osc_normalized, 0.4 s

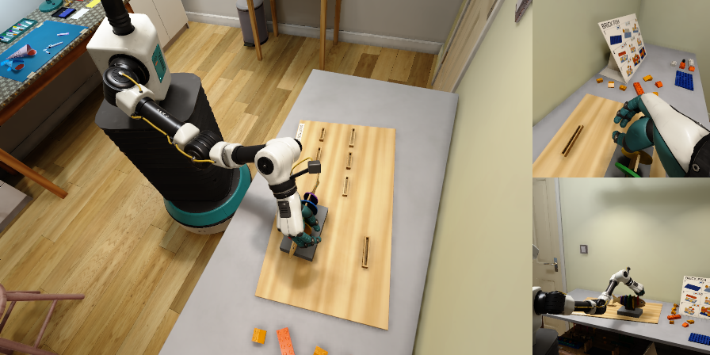R 652 -596 161, 53 -5 -85, -20 -98 -7, 12, tips 15 33 124, 24 60 125, 7 60 125, -10 40 62, -22 40 56. Base. Camera 642 -863 864, -15 52 -84, 99 7 -14

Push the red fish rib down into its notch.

[0.004, 0.016, -0.135, 0.000, 0.000, 0.000, 0.74, 0.000, 0.000, 0.000, 0.000, 0.000, 0.000, 0.000, 0.000, 0.000, 0.001, 0.002, 0.025, 0.007, -0.003, 0.017, 0.000, 0.000, 0.000]
